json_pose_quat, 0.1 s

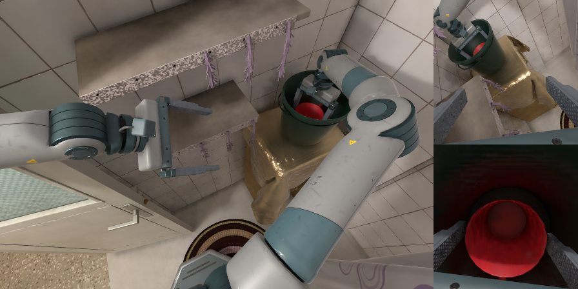R 492 -793 119, -3 4 -100, 98 19 -3, 128. L 390 -332 423, 1 -74 -67, -89 30 -35, 128. Camera 139 -286 824, 49 -12 -86, -41 -91 -10
{"right": {"position": [0.492, -0.793, 0.119], "rotation": [0.025, -0.635, -0.772, -0.003], "gripper": 0.128}, "left": {"position": [0.390, -0.332, 0.423], "rotation": [0.208, 0.478, -0.779, 0.349], "gripper": 0.128}}

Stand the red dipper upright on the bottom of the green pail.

{"right": {"position": [0.492, -0.794, 0.117], "rotation": [0.024, -0.636, -0.772, -0.004]}, "left": {"position": [0.390, -0.333, 0.423]}}
